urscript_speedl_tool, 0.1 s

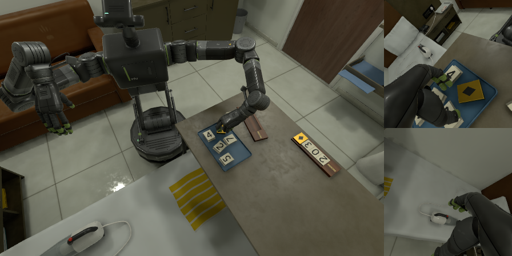R -447 541 389, 0 100 0, 23 0 -97, 96, tips 15 -12 123, 21 106 124, 4 106 125, -13 107 122, -28 104 102. L 167 784 499, 0 100 0, 97 0 22, 48, tips 15 -15 125, 24 -78 126, 6 -79 126, -10 -40 66, -21 -39 59. Base. Camera 849, -1 84 54, 100 1 0

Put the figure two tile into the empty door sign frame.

speedl(in_tool([0.000, 0.000, 0.000, 0.00, 0.00, 0.00]), a=5) # right
rq_move(0) # right
set_thumb([0.000, 0.000, 0.000]) # right
set_index([0.000, 0.000, 0.000]) # right
set_middle([0.000, 0.000, 0.000]) # right
set_ring([0.000, 0.000, 0.000]) # right
set_little([0.000, 0.000, 0.000]) # right
speedl(in_tool([-0.120, -0.040, -0.003, 0.00, -0.01, 1.50]), a=5) # left
rq_move(126) # left
set_thumb([0.000, 0.000, 0.000]) # left
set_index([0.000, 0.000, 0.000]) # left
set_middle([0.000, 0.000, 0.000]) # left
set_ring([0.000, 0.000, 0.000]) # left
set_little([0.000, 0.000, 0.000]) # left
set_base([0.000, 0.000, 0.00])
